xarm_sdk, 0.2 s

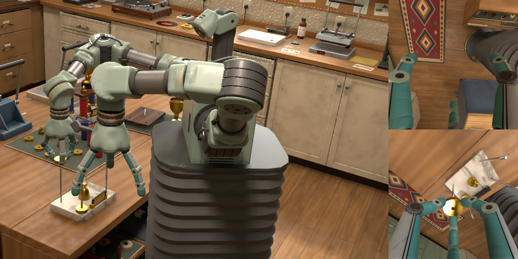R 493 -136 203, 0 0 -100, -96 28 0, 32, tips 0 -24 146, 20 12 146, -21 13 146. L 327 365 415, 0 0 -100, 0 -100 0, 142, tips 0 82 147, 71 -41 147, -71 -41 147. Base. Camera 314 1382 1019, -15 -90 -41, -99 12 9
right.set_servo_cartesian([493.3, -135.6, 202.5, -180.0, 0.1, -106.2])
right.set_gripper_position(192)
right.move_thumb(0.0, -23.7, 146.1)
right.move_index(20.3, 12.4, 146.1)
right.move_middle(-21.2, 12.5, 145.8)
left.set_servo_cartesian([326.5, 364.7, 415.1, 179.9, 0.1, 0.0])
left.set_gripper_position(850)
left.move_thumb(0.0, 82.0, 146.6)
left.move_index(71.1, -41.0, 146.5)
left.move_middle(-71.1, -41.0, 146.5)
base.move(0.0, 0.0, 0.0)

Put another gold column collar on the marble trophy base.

right.set_servo_cartesian([492.9, -136.0, 185.0, -180.0, 0.1, -106.2])
right.set_gripper_position(105)
right.move_thumb(0.0, -8.6, 139.3)
right.move_index(2.7, 1.5, 137.1)
right.move_middle(-4.0, 1.9, 136.9)
left.set_servo_cartesian([326.5, 364.8, 415.1, 179.9, 0.1, 0.0])
base.move(-0.1, -0.1, 0.0)
